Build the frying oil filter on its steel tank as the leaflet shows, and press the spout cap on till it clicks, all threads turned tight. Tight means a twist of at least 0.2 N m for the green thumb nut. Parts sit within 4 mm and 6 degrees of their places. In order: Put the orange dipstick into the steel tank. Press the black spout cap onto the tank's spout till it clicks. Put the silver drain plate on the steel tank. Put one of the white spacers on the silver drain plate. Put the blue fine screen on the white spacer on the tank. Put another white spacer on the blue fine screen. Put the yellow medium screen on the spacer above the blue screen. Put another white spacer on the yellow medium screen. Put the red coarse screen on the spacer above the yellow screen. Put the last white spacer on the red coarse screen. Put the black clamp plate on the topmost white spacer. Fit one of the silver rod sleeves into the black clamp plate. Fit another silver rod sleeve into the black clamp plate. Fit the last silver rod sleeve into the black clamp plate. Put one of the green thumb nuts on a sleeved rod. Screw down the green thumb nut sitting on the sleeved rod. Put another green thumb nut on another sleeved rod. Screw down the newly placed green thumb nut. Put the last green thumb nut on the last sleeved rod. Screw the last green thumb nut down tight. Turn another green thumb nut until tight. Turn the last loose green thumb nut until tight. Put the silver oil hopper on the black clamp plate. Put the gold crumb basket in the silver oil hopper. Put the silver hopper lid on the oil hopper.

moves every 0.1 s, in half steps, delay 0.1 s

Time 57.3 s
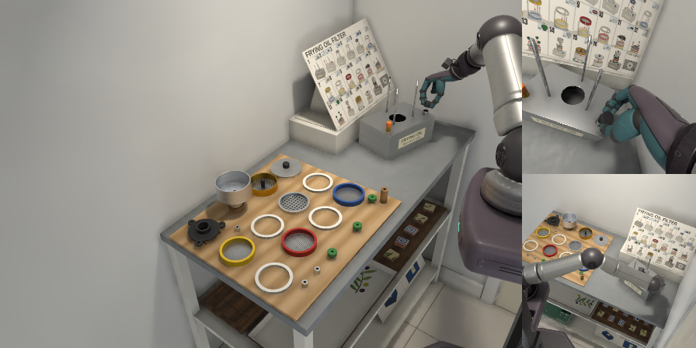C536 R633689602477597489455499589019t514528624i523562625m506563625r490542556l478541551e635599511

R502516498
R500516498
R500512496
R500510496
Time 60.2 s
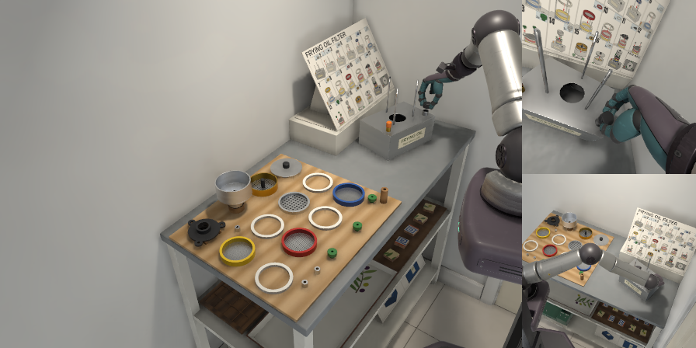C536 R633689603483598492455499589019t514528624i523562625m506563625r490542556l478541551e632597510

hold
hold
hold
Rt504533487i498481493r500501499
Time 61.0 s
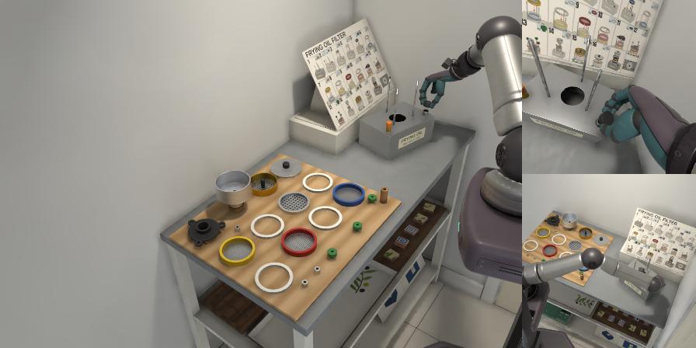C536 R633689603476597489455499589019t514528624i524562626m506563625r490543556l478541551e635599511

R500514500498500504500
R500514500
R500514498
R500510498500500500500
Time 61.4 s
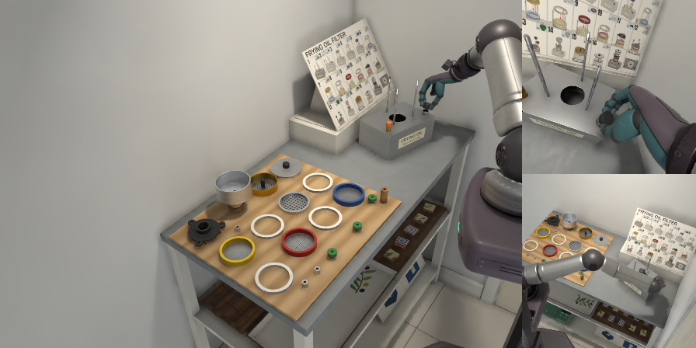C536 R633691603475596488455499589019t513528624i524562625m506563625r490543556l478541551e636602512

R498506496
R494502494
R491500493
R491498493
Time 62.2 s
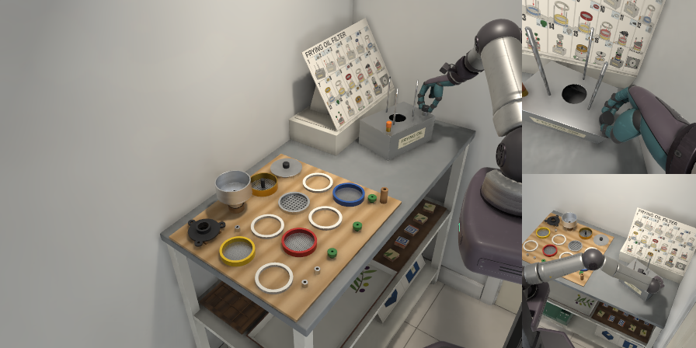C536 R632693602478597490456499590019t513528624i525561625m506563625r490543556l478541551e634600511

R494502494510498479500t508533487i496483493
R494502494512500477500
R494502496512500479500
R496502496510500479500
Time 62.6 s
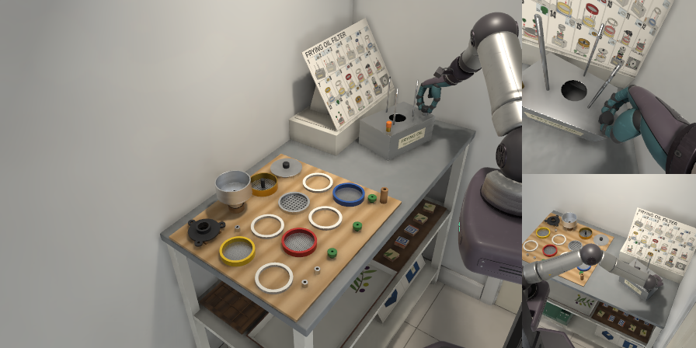C536 R632693602488599495455499589019t514528624i525561625m506563625r490543556l478541551e630596510

R498502496507500485500
hold
hold
R500498498
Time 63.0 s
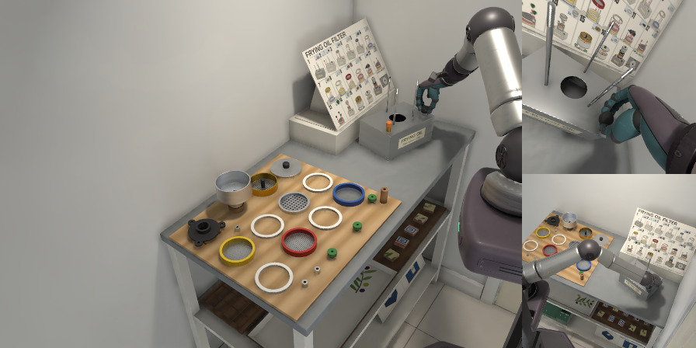C536 R631694602498600500455499589019t514528624i525561625m506563625r490543556l478541551e627593509

hold
hold
R500506498
R500512498
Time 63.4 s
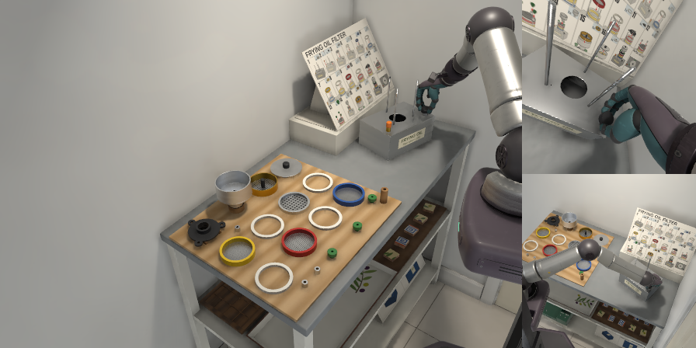C536 R631694602498600500455500589019t515528624i525561625m506563625r490543556l478541551e627593509

hold
hold
hold
R500504498
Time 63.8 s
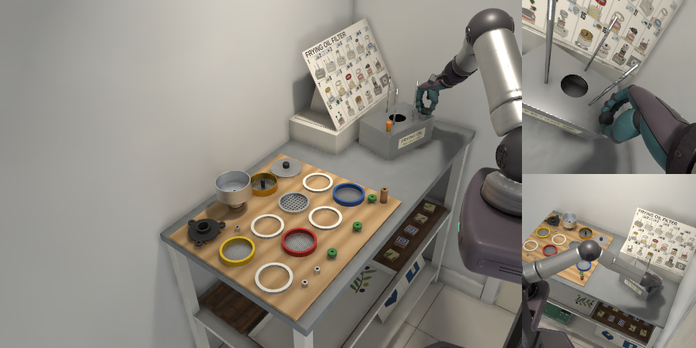C536 R632695602498600500455499589019t515528624i525561625m506563625r490543556l478541551e627594510

R500506498t507534486m499485493
R500510498
R500512498
R498514496
R498516496
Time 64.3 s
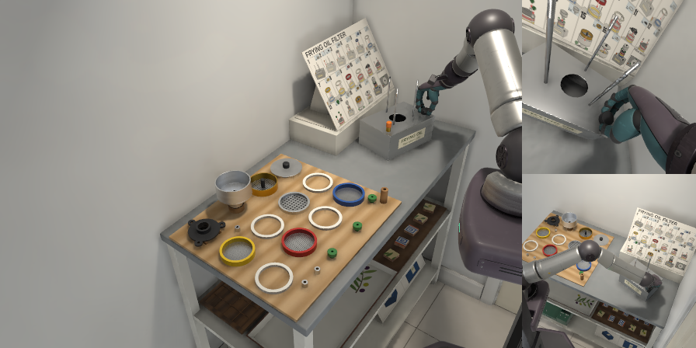C536 R632696603498600500455499589019t516527624i525561625m506562624r490543556l478541551e628594510

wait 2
R498504496
R498496496
R498492496
R498490496
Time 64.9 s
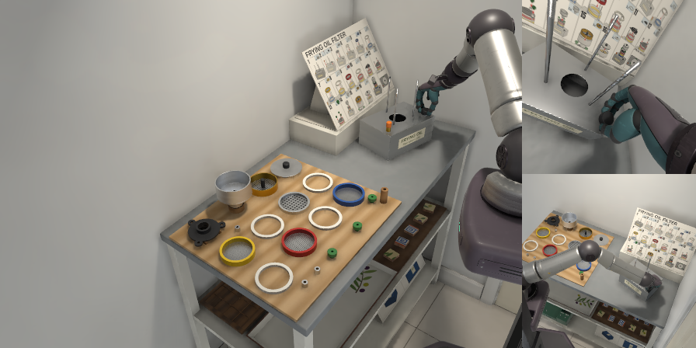C536 R632696602498600500455499589019t516528624i525561625m506563624r490543556l478541551e628594510

R498490498
R498490498i495482492
hold
hold
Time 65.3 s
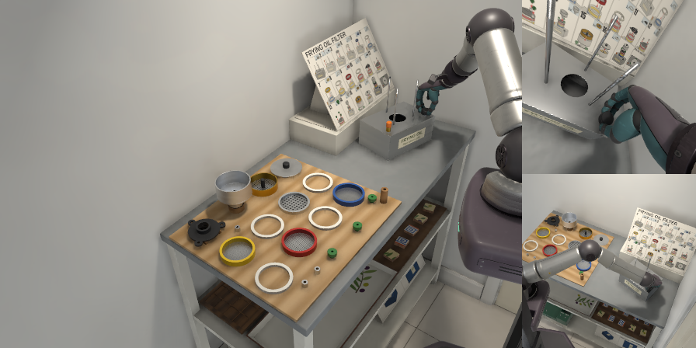C536 R632696602498600499455500589019t515528624i524562625m506563624r490543556l478541551e628594510

R500494498
R500496498t505526491i499485495m500489496
R500498498t501509498i500495499m500496499
Rt500499500i500501500m500501500
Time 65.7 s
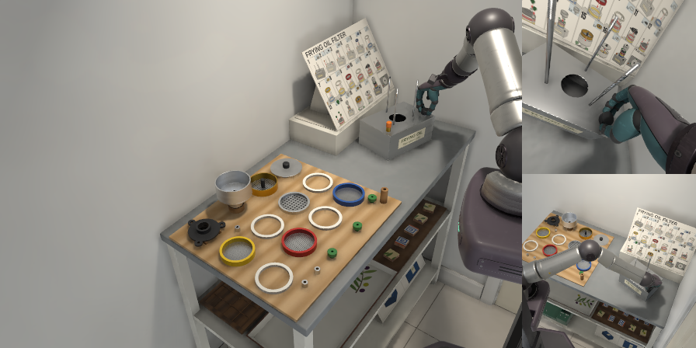C536 R632695602498600500455499589020t515527624i524562626m506563625r490543556l478541551e628594510

Rt500497500i499503500m500503500
Rt501496500i499505500m500505500
Rt501491500i499513500m500513500r500498504l500500503
Rt500493500i500510500m500509500r500499503l500499503
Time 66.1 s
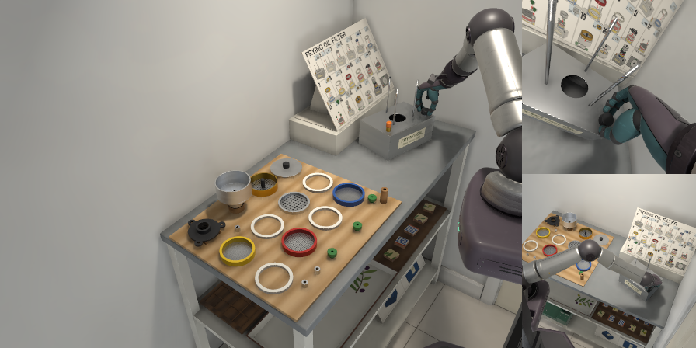C536 R631695602498600500455499589033t515521625i523569626m506570625r490542557l478541551e628594510

Rt500496500r500498506l501498506
Rt500500499i501501500r500499504l500499504
Rt500501500l500500503
Rr500500502l500500502
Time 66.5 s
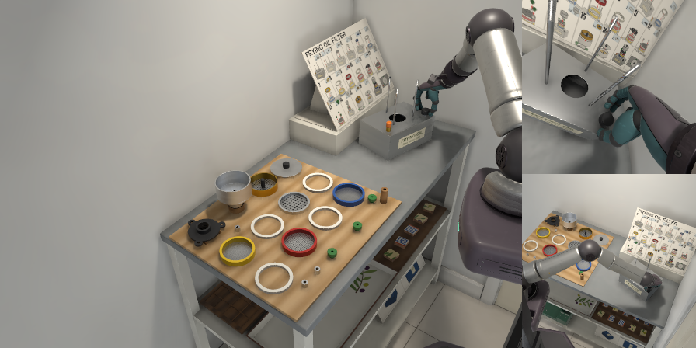C536 R631695602498600500455499589042t515518624i523575626m506575625r490541562l478540557e628594510

Rr500500502
Rr500500502
Rr500500502l501500501
Rr500500502
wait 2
R500482498
R500468498
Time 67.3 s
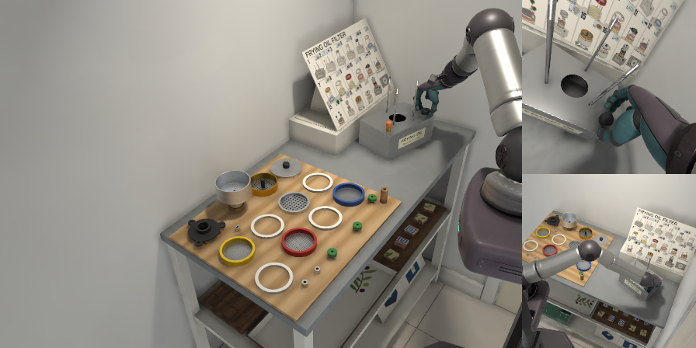C536 R631695602498600500455500589042t515518625i524575626m506575625r490540566l479540559e628594510

R500460498e487482493
R500464496
R500474496
hold
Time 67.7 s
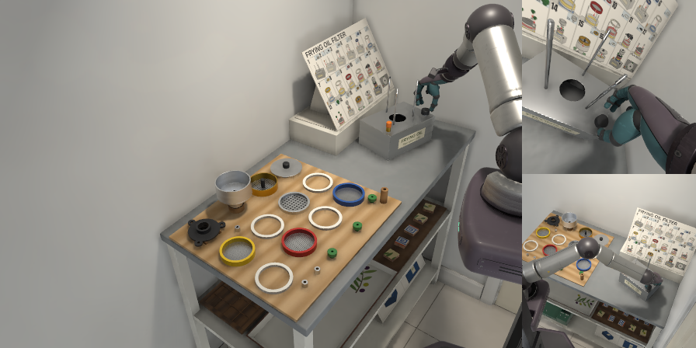C536 R631690602498600500455499589042t515518625i524575626m506575625r490540566l479540559e626591508

hold
R502498498
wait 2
Ri500502500
Rt500493501i499509501m500491497
Rt500482501i496520501m499478480
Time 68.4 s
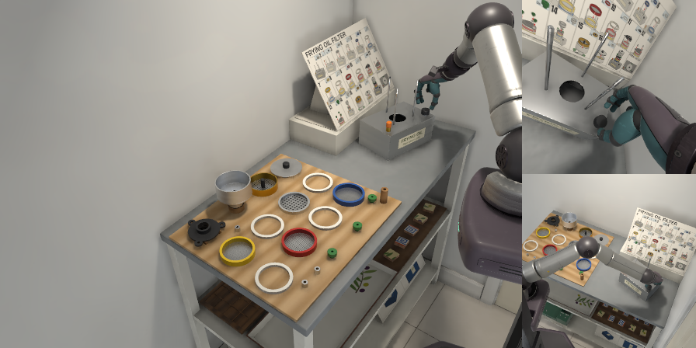C536 R631689602498600500455499589042t515518625i524576626m506575625r490540566l479540559e626590508

Rt500475499i493525499m500471461
Rt500478498i494520497m501480457
Ri496510497m501492476
Rm500498492
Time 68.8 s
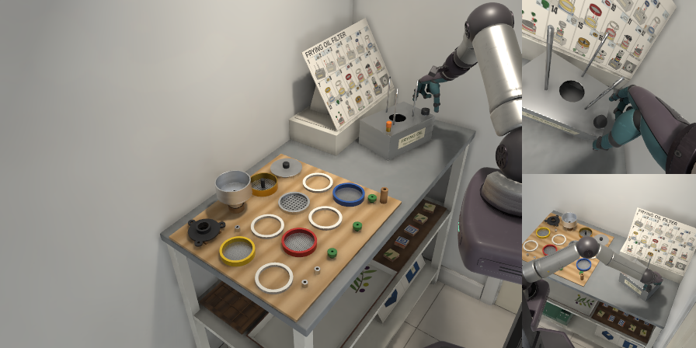C536 R631689602498600500455499589068t515491624i517604624m506544581r490540566l479540559e626590508

Rm500500496
Rt500499500
hold
hold
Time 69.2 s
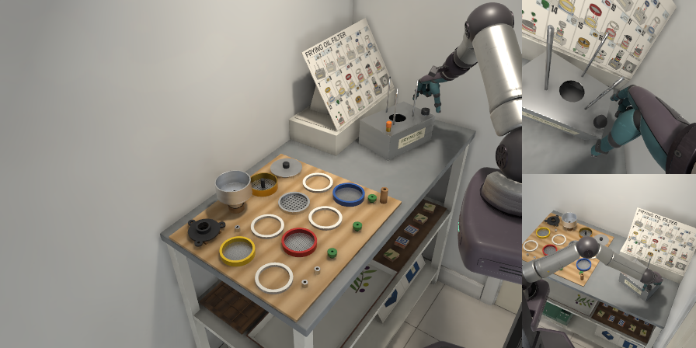C536 R631689602498600500455499589070t515488623i516602625m506543575r490540566l479540559e626590508

hold
R500466496t500513501i499488500
R498430496500498500500
R491392491500494500500t500512500i500489498
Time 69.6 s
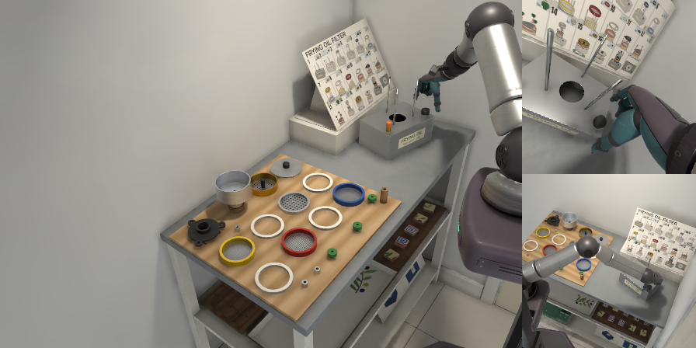C536 R631684602498600500455499589054t515498625i515592626m506543575r490540566l479540559e625588507

R481378483500488500500t500508496i500489486
R462376473500482500500t500511490i501488483
R443390460500476500500t501512483i501491486
R419426444500472500500t501510486i502491494e466442454
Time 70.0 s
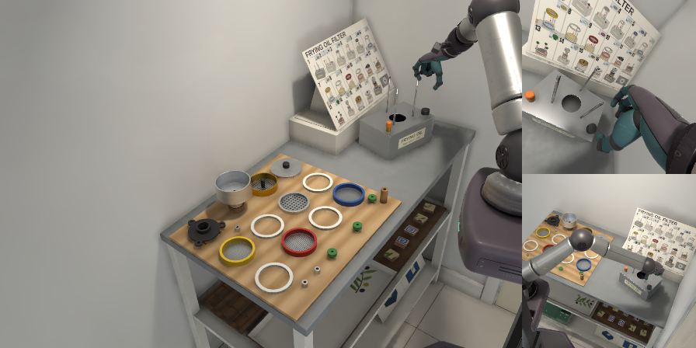C536 R627666600498600500449499586035t515510618i516578610m506543575r490540566l479540559e623579502

R400466431500470500500t501510492i502490499
R392504426500468500500t501510497i501490500
R390528424498468500500t501511499i500495500
R392542424498468500500t500504500i500499499
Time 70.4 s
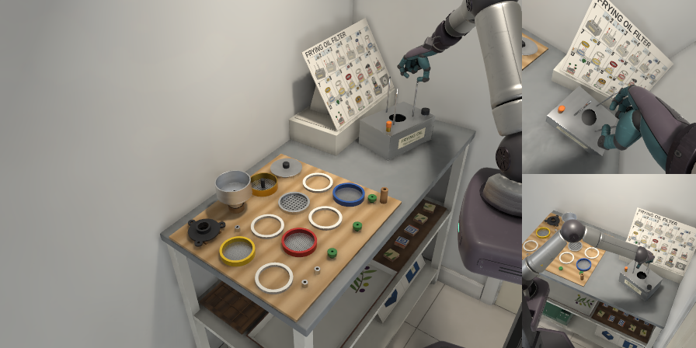C536 R610661589499600500434499575016t517524606i517567608m506543575r490540566l479540559e618570494

R392548424500468500500t500502499i501494498m500500498r500500498l500500499
R390548424500466500500t500499500i500498500m500501500r499500500l500499500
R390548424500466500500t501502500r500500501
R390546426500468500500t500504499i500496499m500501500r500500501
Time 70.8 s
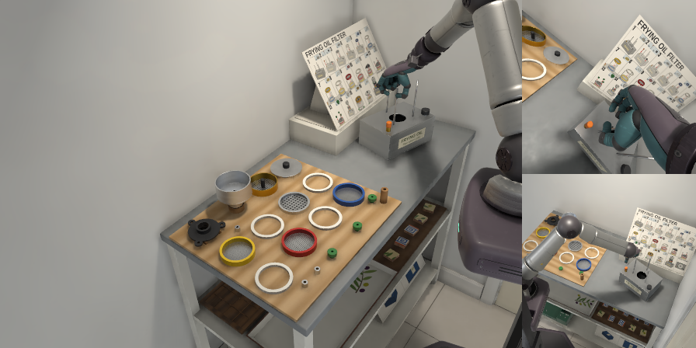C536 R589670575499600499419500559011t517527606i518564607m506544574r490540566l479539559e613567491

R392548426500468500500t501511496i502490495m500500497r500500497l500501498
R392548424500468500500t500500501i500501501m500499500r499500500l500500501e466506501
R392548424500468500500t500497502m500500501r500500501l500500501
R392548424500468500500m500500502
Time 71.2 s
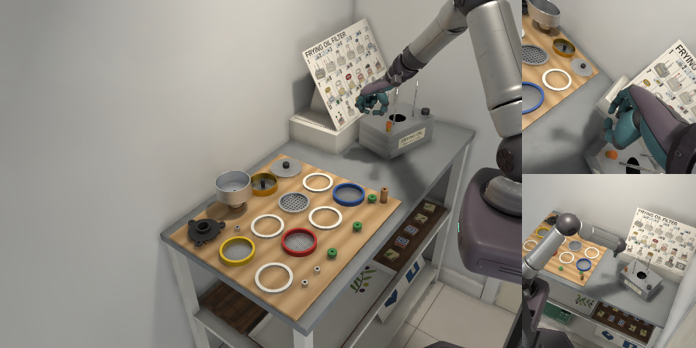C536 R570679563500600499409500542006t518531606i518562607m506543573r490540566l479539559e608568491

R392548424500468500500
R392548426502468500500
R392546426502468500500
R392546424500468500500
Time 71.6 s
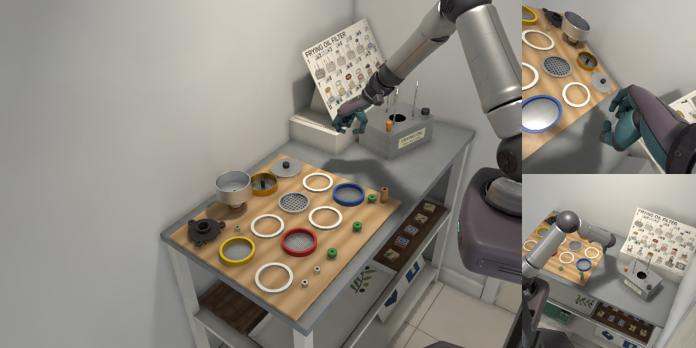C536 R551688550500600500403500524009t518529606i518564608m506544574r490540566l479539560e601571492

R392546426500468500500
R392548426500468502500e442538506
R392548426502468502500e438542505
R392548426502468502500
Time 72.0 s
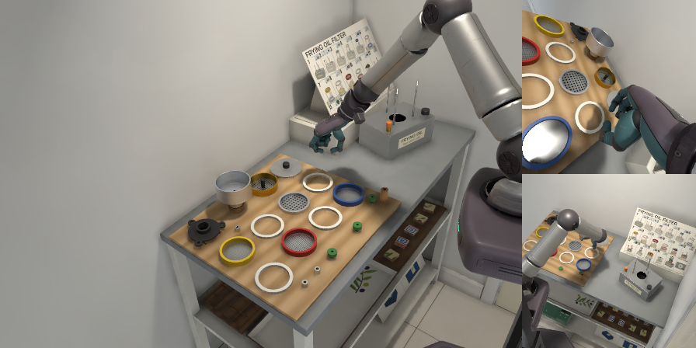C536 R532696538500600500400500505009t518529606i518564608m506544574r490540566l479539560e592577493

R392548424500468500500
R392548426500468500500
R392550426500472500500
R394554428500476500500
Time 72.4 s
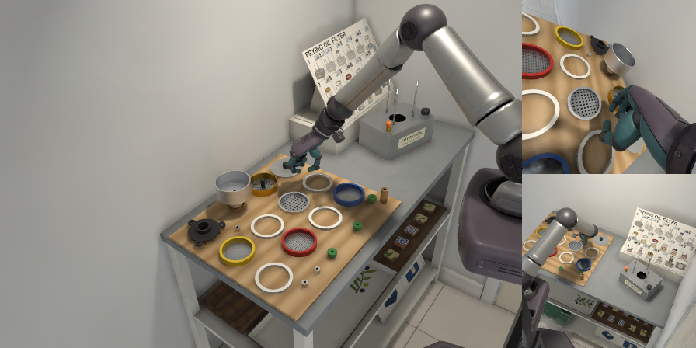C536 R513705526500600500401500486009t518529606i518564608m506544574r490540566l479539560e580586493

R400556430502482502500
R419558442
R443554458500494502500
R468538478
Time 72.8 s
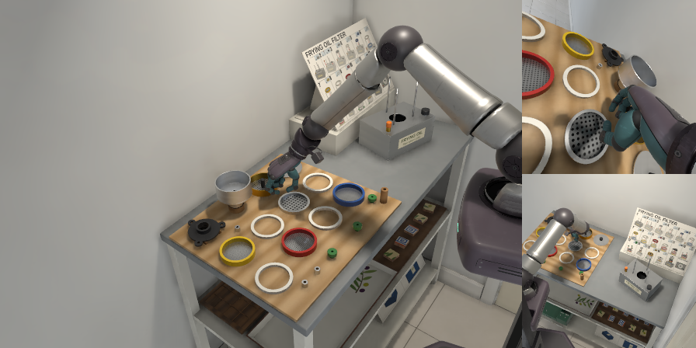C536 R498714516500600500402500478009t518529606i518564608m506544574r490540566l479539560e572594492

hold
hold
hold
hold
hold
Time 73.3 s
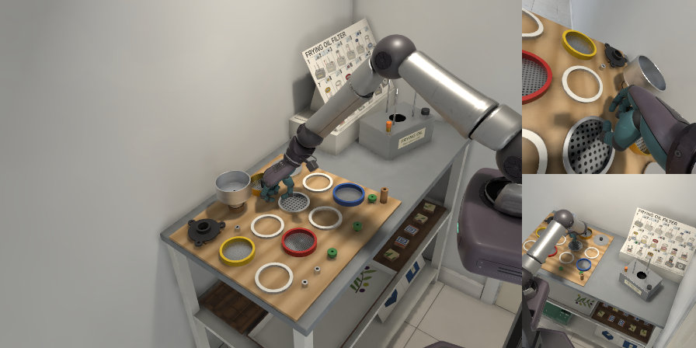C536 R495717514500600500403500477009t518529606i518564608m506544574r490540566l479539560e569598492

hold
hold
R504498500
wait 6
R502516500
R504530500
